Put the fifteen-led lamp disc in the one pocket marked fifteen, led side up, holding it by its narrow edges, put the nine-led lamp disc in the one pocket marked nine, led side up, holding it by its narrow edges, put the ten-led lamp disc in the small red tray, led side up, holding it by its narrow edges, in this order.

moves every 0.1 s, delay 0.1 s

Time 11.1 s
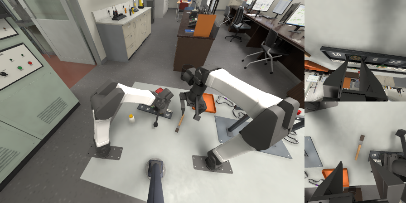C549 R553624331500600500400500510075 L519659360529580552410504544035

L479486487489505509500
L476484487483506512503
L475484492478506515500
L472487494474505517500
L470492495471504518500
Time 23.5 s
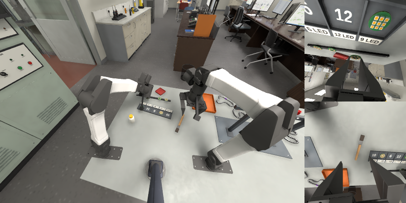C549 R553624331500600500400500510075 L494649394528572564407503538029

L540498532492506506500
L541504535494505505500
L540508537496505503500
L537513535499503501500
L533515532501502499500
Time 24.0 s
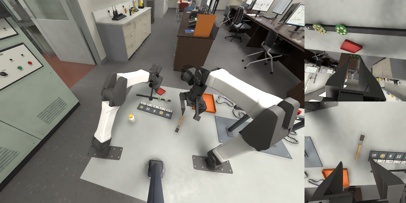C549 R553624331500600500400500510075 L512645411531573561410502543029

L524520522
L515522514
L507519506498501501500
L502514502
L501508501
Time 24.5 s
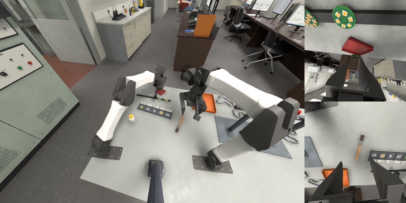C549 R553624331500600500400500510075 L519652419532572562410503544029

hold
hold
hold
L501506497499501501500
L501509497498501502500
L501514497
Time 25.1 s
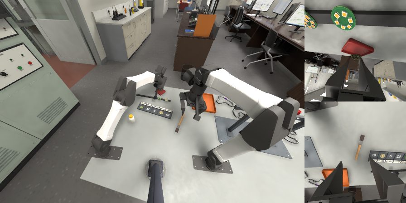C549 R553624331500600500400500510075 L520653419532572562410503544029

L501517497497501502500
L501517497497501502500
L501515498497501502500
L501511498
L500508498
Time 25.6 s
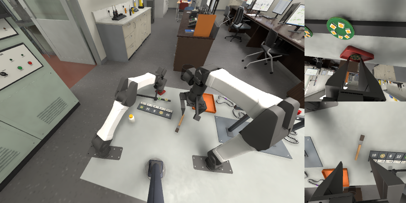C549 R553624331500600500400500510075 L520658419531574560410502544029

hold
hold
L500506498
L500507498
hold
L500507497
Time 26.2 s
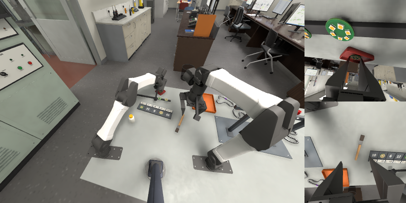C549 R553624331500600500400500510075 L520658419531574560410502544029

hold
hold
hold
hold
L498507496498500502505
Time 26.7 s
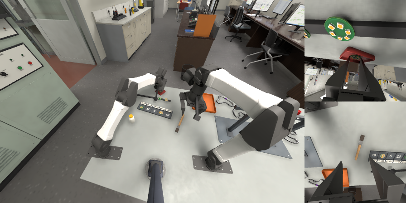C549 R553624331500600500400500510075 L520658420531573560410502544029

hold
L498505496
L498496495499501501500
L497484494500501500500
L494469489501501499500
L490455484503501498500
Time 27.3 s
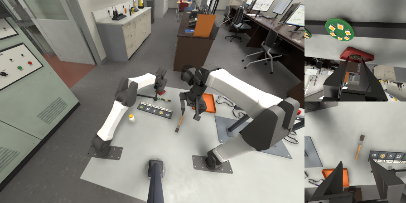C549 R553624331500600500400500510075 L520657419531574560410502544034

L485448477
L481450471503501498500
L479455468
L479462468502501498540
L484472475502501499540
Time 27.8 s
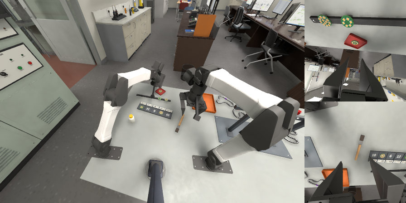C549 R553624331500600500400500510075 L512637409533571563410503544043

L489482484502501499532
L495490492
hold
hold
hold
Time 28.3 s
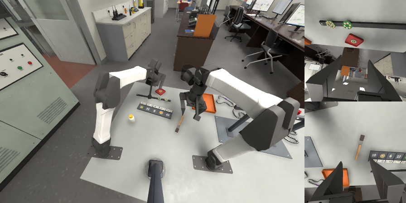C549 R553624331500600500400500510075 L509634404533570563410503544075

hold
hold
hold
hold
hold
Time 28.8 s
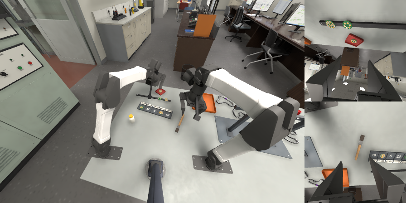C549 R553624331500600500400500510075 L509634404533570563410503544075

hold
hold
hold
hold
hold
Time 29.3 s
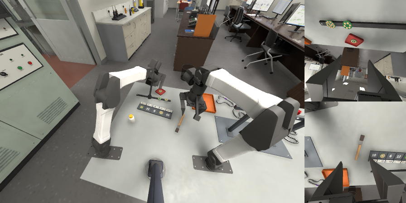C549 R553624331500600500400500510075 L509634404533570563410503544075

done
